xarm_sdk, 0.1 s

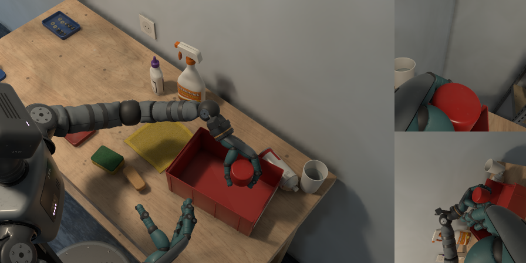R 409 -102 363, -21 97 14, 88 25 -40, 96, tips 15 -12 123, 21 106 124, 4 106 125, -13 107 122, -28 104 102. L 611 51 172, -10 -76 -65, -99 14 -1, 39, tips 14 -16 124, 21 -72 124, 4 -68 124, -12 -69 121, -27 -71 109. Camera 463 -510 1227, 3 58 -82, 100 -5 0
right.set_servo_cartesian([409.0, -102.0, 362.5, -70.8, -65.2, -5.4])
right.set_gripper_position(850)
right.move_thumb(14.9, -12.0, 123.1)
right.move_index(21.1, 105.6, 124.2)
right.move_middle(3.9, 106.3, 125.3)
right.move_ring(-12.6, 106.7, 121.6)
right.move_little(-28.2, 104.3, 102.2)
left.set_servo_cartesian([611.1, 50.9, 171.6, -179.0, -49.6, -98.8])
left.set_gripper_position(349)
left.move_thumb(14.4, -15.8, 123.7)
left.move_index(21.0, -72.2, 124.4)
left.move_middle(4.0, -68.3, 123.6)
left.move_ring(-12.3, -68.8, 120.6)
left.move_little(-27.2, -71.1, 109.1)

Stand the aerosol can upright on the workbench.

right.set_servo_cartesian([408.8, -101.9, 362.6, -70.8, -65.3, -5.4])
left.set_servo_cartesian([600.8, 64.0, 132.5, -179.7, -42.1, -100.8])
left.set_gripper_position(215)
left.move_thumb(18.3, -40.1, 119.5)
left.move_index(20.6, -60.8, 123.2)
left.move_middle(4.1, -67.6, 123.4)
left.move_little(-27.0, -71.8, 109.1)
